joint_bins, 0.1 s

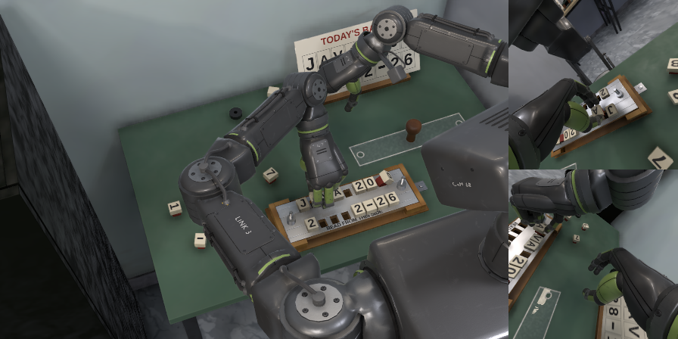R joints 77 21 -79 62 102 -62 -47, 578 -41 116, 0 -1 -100, 16 99 -1, 38, tips 15 20 125, 24 73 125, 6 73 126, -10 40 66, -21 39 60. L joints 74 15 -87 70 106 -104 -122, 422 66 69, 1 -1 -100, 100 1 1, 20, tips 15 -29 125, 23 -64 125, 7 -65 125, -10 -43 56, -22 -41 51. Torso joints 433. Base. Camera -216 355 1130, 57 -15 -81, -32 -95 -5

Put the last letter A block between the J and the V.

128 128 128 128 128 128 128 100 128 128 128 128 128 128 128 128 128 128 128 128 128 128 128 128 128 128 127 128 128 127 15 128 128 128 128 128 128 128 128 128 128 128 128 128 128 128 128 128 128 128
